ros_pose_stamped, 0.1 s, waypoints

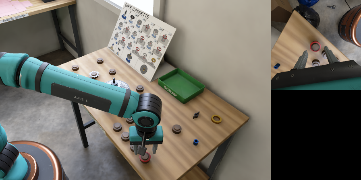R 453 -570 57, 0 0 -100, -70 71 0, 56. Base. Camera 97 -847 789, 54 49 -69, 68 -73 0
pose: {position: {x: 0.4532, y: -0.5702, z: 0.0570}, orientation: {x: -0.381, y: 0.925, z: 0.000, w: 0.002}}
gripper: {position: 0.0558}
base: {forward: 0.0000, left: 0.0000, turn_left: 0.000}

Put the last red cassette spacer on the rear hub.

pose: {position: {x: 0.4514, y: -0.5724, z: 0.0557}, orientation: {x: -0.377, y: 0.926, z: 0.001, w: 0.001}}
base: {forward: 0.0001, left: 0.0001, turn_left: 0.000}
